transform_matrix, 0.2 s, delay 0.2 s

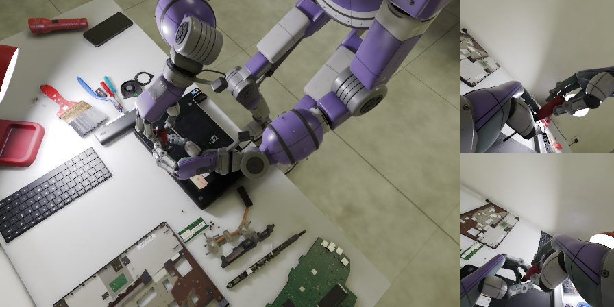R 489 -10 155, 3 4 -100, 99 -14 2, 12, tips 14 36 123, 25 63 124, 5 61 124, -10 43 56. L 497 -13 107, 21 -98 -2, -98 -21 -5, 10, tips 15 -30 124, 21 -55 126, 4 -54 125, -10 -35 99. Base. Camera 655 340 788, -35 -30 -89, -76 65 8
right matrix: 0.137 0.990 0.026 0.489 0.990 -0.138 0.041 -0.010 0.044 0.021 -0.999 0.155; gripper: 0.012; thumb: 0.014 0.036 0.123; index: 0.025 0.063 0.124; middle: 0.005 0.061 0.124; ring: -0.010 0.043 0.056
left matrix: -0.044 -0.977 0.210 0.497 -0.027 -0.209 -0.977 -0.013 0.999 -0.048 -0.017 0.107; gripper: 0.010; thumb: 0.015 -0.030 0.124; index: 0.021 -0.055 0.126; middle: 0.004 -0.054 0.125; ring: -0.010 -0.035 0.099
base: 0.000 0.000 0.000

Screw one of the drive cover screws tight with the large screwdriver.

right matrix: 0.440 0.897 0.030 0.488 0.897 -0.441 0.027 -0.010 0.038 0.015 -0.999 0.152; gripper: 0.000; thumb: 0.018 0.064 0.110; index: 0.021 0.045 0.117; middle: 0.005 0.047 0.117
left matrix: -0.043 -0.976 0.212 0.497 -0.026 -0.211 -0.977 -0.013 0.999 -0.048 -0.016 0.107; thumb: 0.015 -0.029 0.124; index: 0.021 -0.054 0.125; middle: 0.004 -0.055 0.125
